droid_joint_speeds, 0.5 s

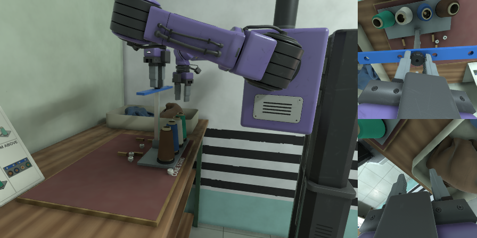R joints 112 61 72 115 -46 -105 19, 454 -238 186, 0 0 -100, 91 -41 0, 50. L joints 107 24 92 97 -33 -120 -74, 450 25 272, 0 0 -100, 16 99 0, 29. Torso joints 736. Base. Camera 62 762 341, 37 -90 -23, -92 -38 3

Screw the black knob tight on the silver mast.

[0.00, 0.00, 0.00, 0.00, 0.00, 0.00, 0.00, 0.46, -0.05, -0.01, 0.06, -0.01, 0.00, -0.08, -0.34, 1.00, 0.000, 0.000, 0.000, 0.000]
